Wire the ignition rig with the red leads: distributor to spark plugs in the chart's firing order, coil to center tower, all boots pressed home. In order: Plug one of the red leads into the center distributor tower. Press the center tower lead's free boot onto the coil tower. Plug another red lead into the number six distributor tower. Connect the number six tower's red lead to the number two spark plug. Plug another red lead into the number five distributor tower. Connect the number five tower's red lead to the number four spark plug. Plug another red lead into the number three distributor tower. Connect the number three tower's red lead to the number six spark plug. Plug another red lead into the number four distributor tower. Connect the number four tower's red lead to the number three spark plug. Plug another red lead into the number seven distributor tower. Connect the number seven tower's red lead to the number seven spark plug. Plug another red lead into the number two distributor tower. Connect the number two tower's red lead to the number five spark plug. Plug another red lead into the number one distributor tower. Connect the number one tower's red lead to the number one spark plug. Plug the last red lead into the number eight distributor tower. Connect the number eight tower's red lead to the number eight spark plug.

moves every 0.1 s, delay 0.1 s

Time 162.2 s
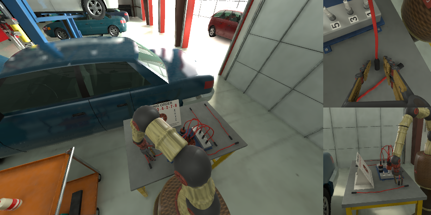C545 R480744338536593489492491401042e484583315

hold
R501498499500500500462
hold
hold
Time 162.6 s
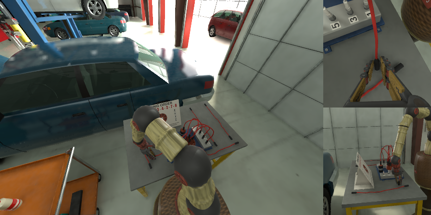C545 R480743338536593488492491401018e484583314

hold
hold
R501497500
R501489500
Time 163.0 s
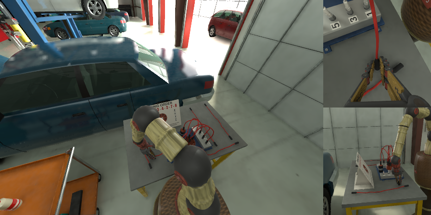C545 R480743338536593488492491401017e484583314

R501480499
R502474499
R502475499
R502483500
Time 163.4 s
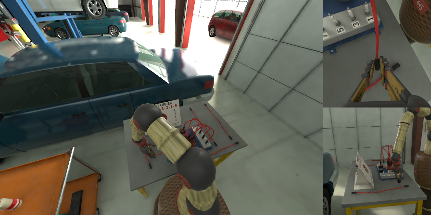C545 R480736338535593489492491401017e486578312

R501493500
hold
hold
hold
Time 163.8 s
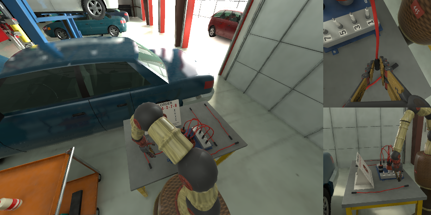C545 R480734338536593488492491401017e487575311

hold
hold
R503496500500499499500
R505494502500498497500
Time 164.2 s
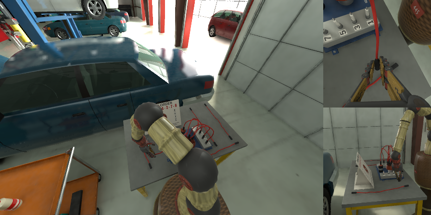C545 R480734338536593488492491401017e487575311

R509491504501496493500
R514489505501495489500
R518485507501493486500
R521482508502491483500
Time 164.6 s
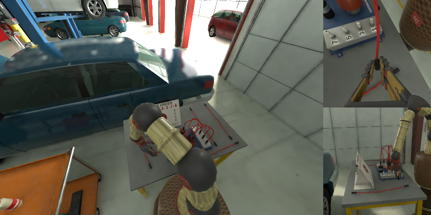C545 R484730340546588491496492400017e485575311

R524481508503491482500
R525481508503491481500
R524481509503491481500
R524481509504490481500
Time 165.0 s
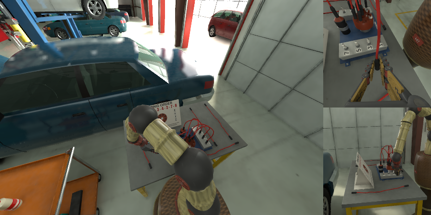C545 R493723344566575500507494400017e482577310

R524481509505490481500
R526482508506491481500
R528485509506491482500
R531488510506491482500
